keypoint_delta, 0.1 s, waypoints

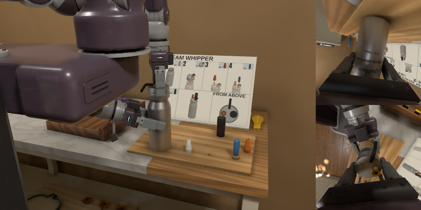R -2 230 805, 1 100 0, -11 0 99, 69. L -4 340 805, 93 33 15, -16 0 99, 76. Base. Camera 447, -1 33 94, 100 2 0

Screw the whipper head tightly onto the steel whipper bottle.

R500500499460501516536499486 L501499499500502492499502512 B500501500
